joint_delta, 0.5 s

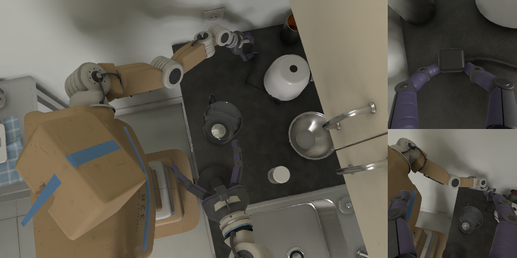R joints 133 39 -100 112 -8 39 -153, 288 13 567, -15 90 -41, 98 18 2, 126, tips 0 -74 146, 0 74 147. L joints 44 11 47 38 -9 -47 27, 611 494 35, 67 0 -74, -27 -93 -24, 33, tips 0 25 146, 0 -25 146. Torso joints 603. Camera 248 -67 1252, 4 21 -98, 98 -20 -1

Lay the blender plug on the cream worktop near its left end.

L490487495542506473508485t500475490i500536484
